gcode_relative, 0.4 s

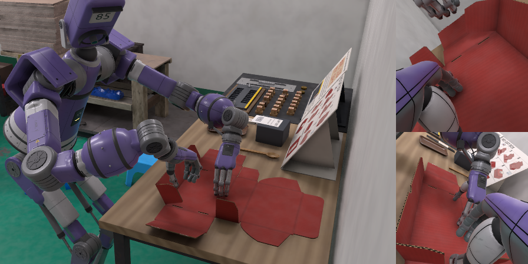R 539 -196 112, 4 9 -100, 39 92 9, 28, tips 15 25 124, 21 69 126, 4 69 125, -12 70 122. L 609 -25 16, 1 -2 -100, -12 99 -2, 89, tips 15 6 124, 21 -98 125, 4 -99 125, -12 -99 122. Base. Camera 940 -1153 764, -31 85 -43, 93 36 4

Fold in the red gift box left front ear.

T1 G91 G1 X11.9 Y13.7 Z-2.2 A-1.3 B0.4 C7.7 S61.8
T1 M100 (thumb) -0.2 -18.5 0.1
T1 M100 (index) 0.1 17.9 0.7
T1 M100 (middle) 0.0 18.7 0.0
T1 M100 (ring) 0.0 17.0 0.1
T2 G91 G1 X-10.6 Y20.1 Z64.4 A-1.7 B-0.3 C2.6 S59.2
T2 M100 (thumb) -0.2 -12.1 0.2
T2 M100 (index) 0.0 15.3 0.3
T2 M100 (middle) -0.9 12.6 -0.5
T2 M100 (ring) 0.1 14.9 -0.1
